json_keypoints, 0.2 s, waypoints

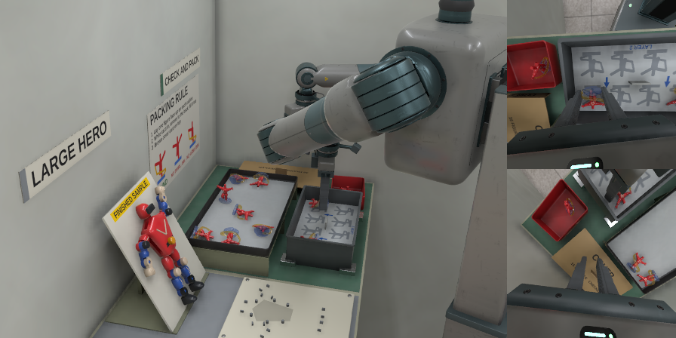R 598 -412 155, 0 0 -100, 45 89 0, 24. L 445 -288 67, 2 -5 -100, -46 88 -6, 48. Base. Camera -278 1175 907, 51 -75 -41, -82 -57 2
{"right": {"points": [598.2, -412.4, 274.7, 588.1, -432.2, 154.7, 608.1, -392.4, 154.7]}, "left": {"points": [442.7, -282.0, 186.8, 429.5, -258.4, 65.1, 461.1, -318.5, 69.0]}, "base": [0.0, 0.0, 0.000]}

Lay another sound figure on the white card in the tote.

{"right": {"points": [598.8, -412.1, 267.9, 588.9, -431.8, 147.9, 608.9, -392.1, 147.9]}, "left": {"points": [442.3, -282.2, 179.5, 430.1, -260.1, 57.9, 459.9, -316.8, 61.5]}}
